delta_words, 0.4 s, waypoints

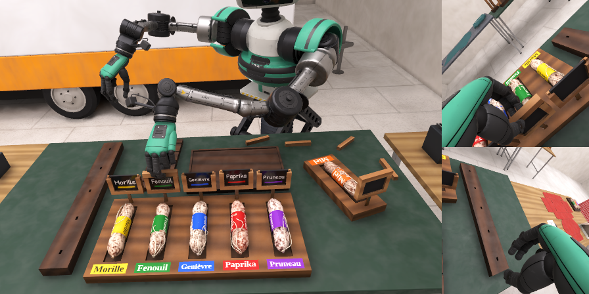R -369 437 952, -1 100 0, -72 0 -69, 24, tips 15 27 124, 23 67 126, 6 66 125, -10 40 66, -22 39 60. L -191 523 640, 1 100 -5, 17 5 98, 9, tips 14 -33 124, 23 -59 124, 7 -55 125, -11 -43 56, -22 -42 51. Base. Camera 1485, -3 57 82, 100 5 0

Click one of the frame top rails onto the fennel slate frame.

R right 1 tipaway 0 open 1t500500500i500500500m500500500r500500500l500500500 L left 1 down 1 away 2 cw 1 tipleft 1 close 9t504460480i498515494m497523486r500500500l501502502 B500500500
